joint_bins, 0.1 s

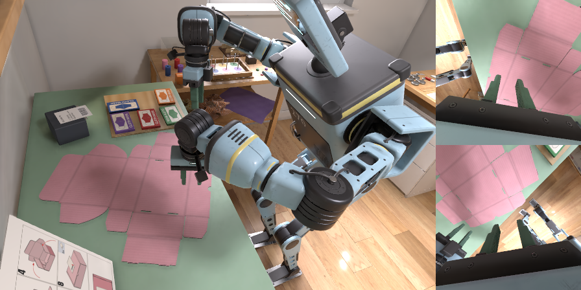R joints 141 31 -86 98 -67 96 -73, 482 -101 256, -4 12 -99, -60 -79 -7, 37. L joints 127 27 -90 86 -79 89 -48, 557 103 136, -5 -12 -99, 95 -30 -1, 32. Torso joints 339. Base. Camera 750 637 760, -33 -68 -65, -93 35 10

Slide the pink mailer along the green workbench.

122 129 124 123 123 118 150 47 124 120 131 108 131 127 113 46 128 128 128 128
